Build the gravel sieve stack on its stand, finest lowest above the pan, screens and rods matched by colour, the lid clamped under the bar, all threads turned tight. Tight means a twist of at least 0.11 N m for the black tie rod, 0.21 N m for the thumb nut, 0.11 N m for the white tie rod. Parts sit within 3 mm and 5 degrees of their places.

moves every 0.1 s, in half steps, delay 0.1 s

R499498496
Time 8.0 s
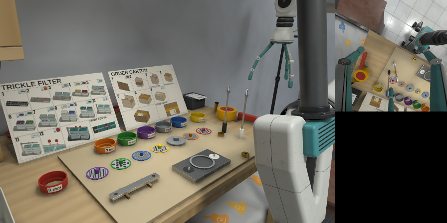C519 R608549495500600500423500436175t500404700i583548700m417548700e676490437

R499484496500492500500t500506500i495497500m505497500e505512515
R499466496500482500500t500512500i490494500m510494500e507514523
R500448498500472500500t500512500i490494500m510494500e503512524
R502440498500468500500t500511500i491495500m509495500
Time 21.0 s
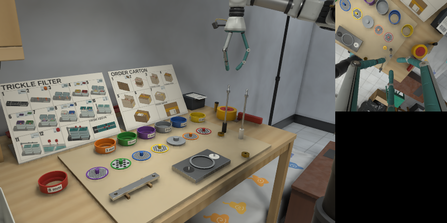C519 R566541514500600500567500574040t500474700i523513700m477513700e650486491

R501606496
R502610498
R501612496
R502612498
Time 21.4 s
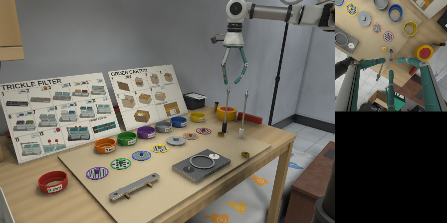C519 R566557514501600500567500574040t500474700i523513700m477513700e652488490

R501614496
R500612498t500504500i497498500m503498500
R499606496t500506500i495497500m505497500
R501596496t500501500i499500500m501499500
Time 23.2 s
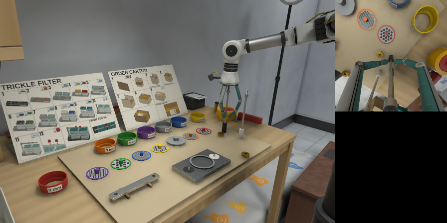C519 R566595514500600500567500574018t500484700i513508700m486508700e649497490

Rt500505500i495497500m504497500
Rt500505500i495497500m505497500
Rt500505500i495497500m505497500
Rt500501500i499500500m505497500
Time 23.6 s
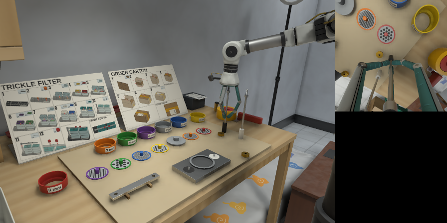C519 R567595514500600500567500574006t500490700i508504700m491505700e649497490

Rt500504498i495497498m505497498
Rt500511496i487492494m512493494
Rt500513495i484490493m514492493
hold
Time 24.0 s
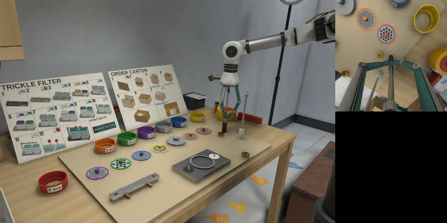C519 R567595514500600500567500574003t500491700i507504700m493504700e649497490

Ri485491493
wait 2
R501478496
R498456492500498500500
R482436475500494500500
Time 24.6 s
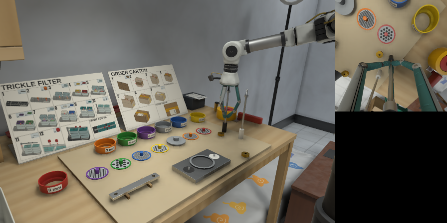C519 R567594514500600500567500574002t500492699i506504700m494504699e649497490

R465430452500486500500m514491493
R443446425500478500500
R428468403500472500500t500514495i483489492m516490492
R419488393500470500500t500515494i481488490m518489491e443530510
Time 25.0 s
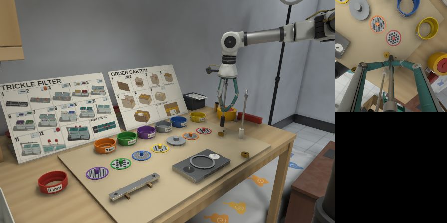C519 R561585507500600500561500579002t500492699i506504700m494504699e648496490

R416496387500468500500t500516493i479487489m520488490
R418498385500468500500
R417498383500468500500i480487490
R423500382500468500500t500516494
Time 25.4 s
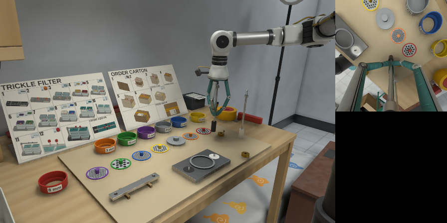C519 R547585489500600500546500589002t500492699i506504699m494504699e637501492

R424498379500468500500
R432498376500468500500
R438498374498468500500
R443498371498468500500
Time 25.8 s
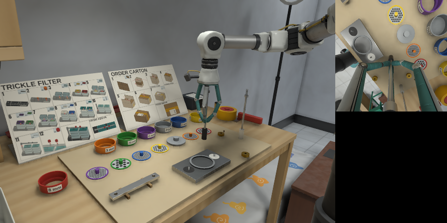C519 R535585470501600500530500595002t500492699i506504699m494504699e623509492

R447500370498468502500
R451500368500466502500
R453500367500466502500
R453498367500468500500
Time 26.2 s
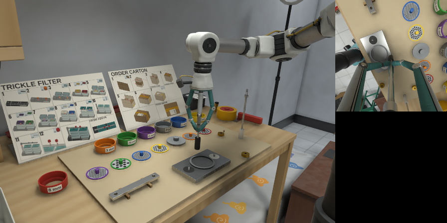C519 R526585450500600500512500599002t500492699i506504699m494504699e608515489

R456498373500470500500
R462498394500476500500
R472498418500480500500
R485498450
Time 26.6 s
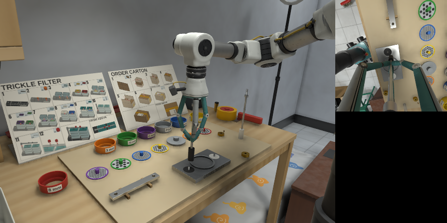C519 R519586431500600500496500600002t500492699i506504699m494504699e592520484

hold
hold
hold
hold
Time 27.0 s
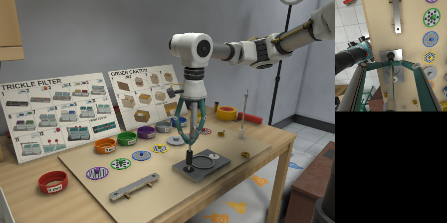C519 R518586426500600500492500600002t500492699i506504699m494504699e587521481

Ri480486489
R500502498
R502510498
R502514498
R502512498
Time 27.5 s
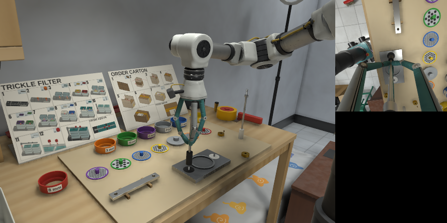C519 R518586426500600500492500600002t500492699i506503699m494504699e587521481

R500508498
R499508496
R501508496
hold
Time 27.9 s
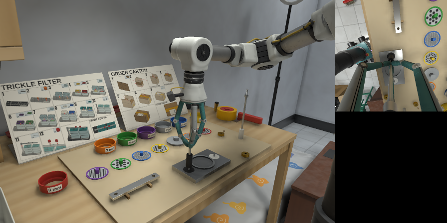C519 R518589427500600500492500600002t500492699i506503699m494504699e587522481

hold
hold
hold
R500502498t500515495m520487490
R500506498500506500500
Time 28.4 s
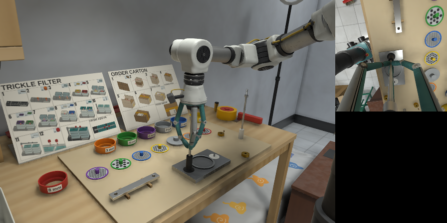C519 R518590426500600500492500600002t500492699i506503699m494504699e588523481

R500506498500544500500
R499504496500588500500
R501500496500622500500
R501498496502638500500
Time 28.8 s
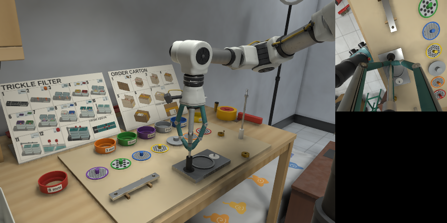C519 R518591427500600499519501598002t500492699i506502699m494504699e588524480

R499498496502644500500t500516494m518485490
R500498498502646500500i478490490
R500498498500646500500i477492490m516482490
R500496498500646500500e510518492
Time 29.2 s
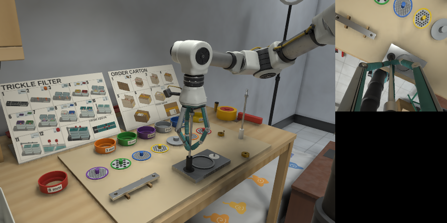C519 R518591426500600499583500556002t500492699i508500699m496506699e589529478

R500496498502646500500i476494490m515481490
R500496498502646500500e502502502
R500496498502646500500
R500496498502646500500t501515494i476494490m514480490e501494506
